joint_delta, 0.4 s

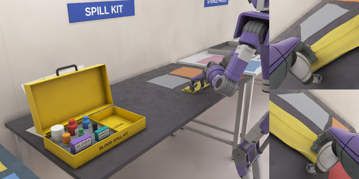R joints 57 44 -82 119 3 -75 83, 409 -106 18, 7 -1 -100, 100 0 7, 38, tips 15 20 124, 23 73 125, 6 73 125, -10 40 66. L joints 28 30 -46 118 -5 -75 55, 413 94 19, 7 -1 -100, -100 0 -7, 37, tips 15 -20 124, 24 -73 125, 7 -73 125, -10 -40 66. Torso joints 483. Base. Camera -406 1584 649, 64 -68 -35, -74 -68 -4

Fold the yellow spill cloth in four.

R498499500497497503501501t500500500i500500500m500500500r500500500 L499500500498500503500501t500500500i501500500m500500500r500500500 B500500500
